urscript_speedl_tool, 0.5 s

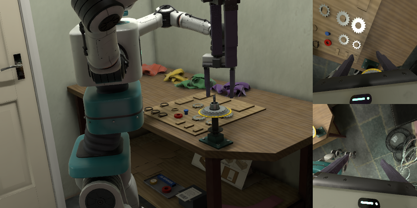R 140 190 884, 0 100 0, 6 0 -100, 128. L 224 495 1539, -1 100 0, 91 1 -41, 89. Base. Camera 650, -3 32 95, 100 8 0

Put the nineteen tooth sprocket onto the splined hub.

speedl(in_tool([0.000, 0.000, 0.000, 0.00, 0.00, 0.00]), a=5) # right
rq_move(0) # right
speedl(in_tool([0.179, -0.022, 0.141, 0.00, 0.00, 0.00]), a=5) # left
rq_move(79) # left
set_base([0.000, 0.000, 0.000])
